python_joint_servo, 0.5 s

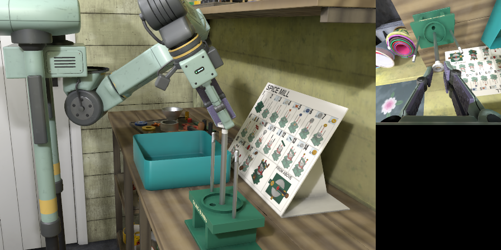R joints 20 122 78 94 -94 -112 -101, 476 -458 270, 51 -1 -86, 16 98 9, 23. Torso joints 597. Base. Camera 194 -1147 448, 28 93 -25, 96 -28 1
arm.servo_j([0.345, 2.123, 1.359, 1.638, -1.643, -1.947, -1.767])
arm.gripper.move(0.023)
torso.move(0.597)
base.move(0.000, 0.000, 0.000)

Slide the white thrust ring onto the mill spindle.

arm.servo_j([0.343, 2.111, 1.365, 1.655, -1.636, -1.939, -1.779])
arm.gripper.move(0.015)
